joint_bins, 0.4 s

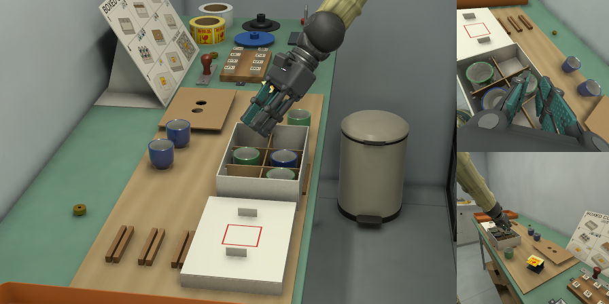R joints 148 22 36 128 66 5 67, 638 59 924, 39 60 -70, 84 -54 2, 22. Torso joints 443. Base. Camera 75 1362 1614, 39 -79 -47, -91 -42 -3

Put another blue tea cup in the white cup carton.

131 96 95 92 144 94 137 50 128 128 128 128
